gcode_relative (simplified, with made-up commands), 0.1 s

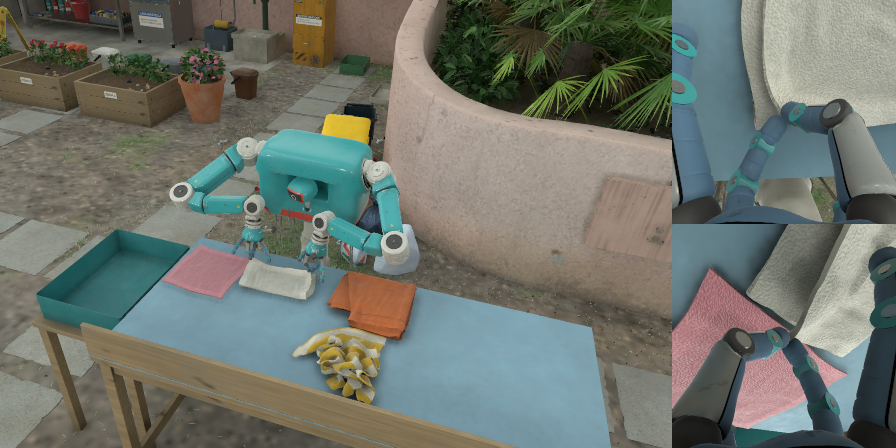R 319 -163 867, 24 2 -97, 97 3 24, 0, tips 0 -4 122, 75 0 122, 0 8 123, -78 0 121. L 306 84 864, 20 -15 -97, 80 -54 25, 0, tips 0 6 121, 75 0 122, 0 -6 120, -76 0 122. Base. Camera 1790 622 2095, -81 -24 -54, -32 95 5

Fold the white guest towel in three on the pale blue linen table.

T1 G91 G1 X-2.5 Y0.1 Z-5.8 A-0.1 B-0.3 C-0.1 S0.0
T2 G91 G1 X-2.5 Y-0.2 Z-5.5 A-0.2 B-0.3 C-0.5 S0.0
